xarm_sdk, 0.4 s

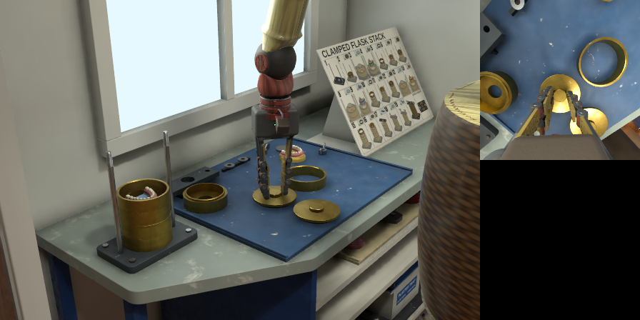R 567 7 42, 1 0 -100, -56 -83 -1, 30. Base. Camera -200 819 568, 68 -63 -38, -69 -73 -3
arm.set_servo_cartesian([567.5, 7.2, 41.7, -179.6, -0.4, -33.8])
arm.set_gripper_position(192)
base.move(0.0, 0.0, 0.0)

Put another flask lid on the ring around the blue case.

arm.set_servo_cartesian([567.7, 8.1, 48.6, -179.5, -0.4, -33.8])
arm.set_gripper_position(0)
base.move(0.1, 0.0, 0.0)
